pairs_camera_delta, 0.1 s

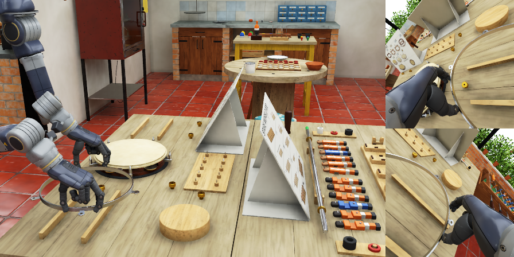R -296 206 1138, 1 95 32, 100 -1 0, 66, tips 9 7 124, 21 89 125, 6 87 125, -10 40 64, -22 39 59. L -328 120 1390, 1 94 34, -97 9 -23, 67, tips 11 -6 124, 22 -89 125, 7 -87 125, -10 -40 66, -21 -39 59. Base. Camera 654, -1 -94 -33

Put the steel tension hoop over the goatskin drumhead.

R: position x=+11 y=-27 z=+50 rotation rx=+0.5 ry=-0.6 rz=-0.1 grip=-1 thumb thumb_x=+7 thumb_y=+0 thumb_z=+1 index index_x=+3 index_y=-1 index_z=+0 middle middle_x=+0 middle_y=+1 middle_z=+0 ring ring_x=+0 ring_y=+0 ring_z=+0 little little_x=+1 little_y=+0 little_z=-1 | L: position x=+12 y=-25 z=+40 rotation rx=-0.4 ry=+0.5 rz=-0.1 grip=-1 thumb thumb_x=+4 thumb_y=+0 thumb_z=+0 index index_x=+2 index_y=+1 index_z=+0 middle middle_x=+0 middle_y=+0 middle_z=+0 ring ring_x=+0 ring_y=+0 ring_z=-1 little little_x=+0 little_y=-1 little_z=-1 | base forward=+0 left=+0 turn_left=+0.0
